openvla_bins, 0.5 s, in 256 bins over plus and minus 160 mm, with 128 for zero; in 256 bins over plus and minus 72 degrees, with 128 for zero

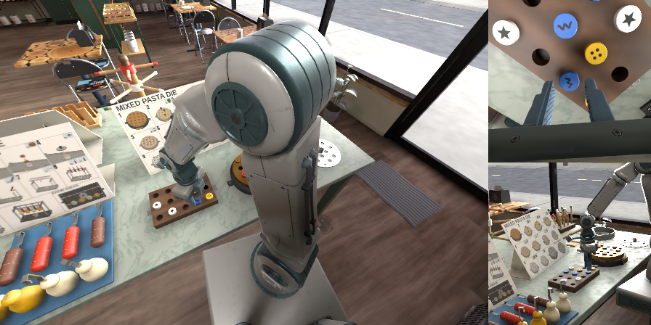R -174 124 627, 0 64 77, 32 -73 61, 34. Camera 627, 0 -64 -77

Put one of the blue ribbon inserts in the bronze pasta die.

128 138 139 128 128 128 80
